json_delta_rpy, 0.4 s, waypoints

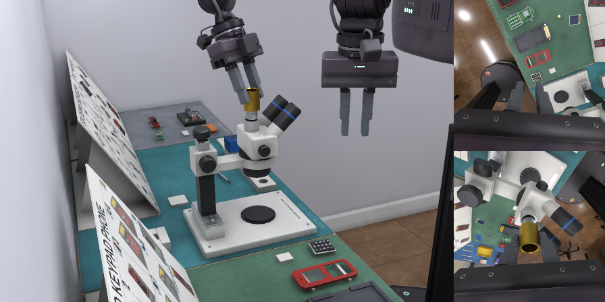R 546 8 306, -19 37 -91, -87 -49 -2, 33. L 465 269 310, -1 0 -100, 88 -47 0, 20. Base. Camera 888 914 595, -28 -88 -39, -95 32 -4

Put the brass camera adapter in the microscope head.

{"right": {"position": {"x": 0.0, "y": 0.0, "z": -24.0}, "grip": 0.00}, "left": {"position": {"x": 0.0, "y": -0.6, "z": -0.2}, "rotation": {"roll": 0.1, "pitch": 0.0, "yaw": 0.0}}}
